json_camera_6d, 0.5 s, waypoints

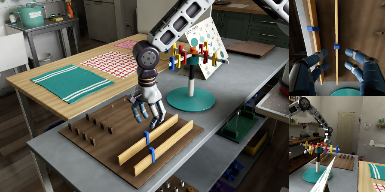R 16 87 914, 5 87 49, -75 -30 59, 40, tips 18 -28 147, 18 28 147, -18 28 147, -18 -28 147. Base. Camera 1499, -4 -87 -49
{"arm": {"position": [0.016, 0.087, 0.914], "rotation": [-0.660, 0.395, -0.639, -0.750, -0.295, 0.592], "gripper": 0.040, "thumb": [0.018, -0.028, 0.147], "index": [0.018, 0.028, 0.147], "middle": [-0.018, 0.028, 0.147], "ring": [-0.018, -0.028, 0.147]}, "base": [0.000, 0.000, 0.000]}

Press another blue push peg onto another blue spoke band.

{"arm": {"position": [0.015, 0.100, 0.922], "rotation": [-0.663, 0.390, -0.639, -0.748, -0.297, 0.594], "gripper": 0.035, "thumb": [0.018, -0.025, 0.147], "index": [0.018, 0.024, 0.147], "middle": [-0.018, 0.024, 0.147], "ring": [-0.018, -0.024, 0.147]}, "base": [0.000, 0.000, 0.000]}
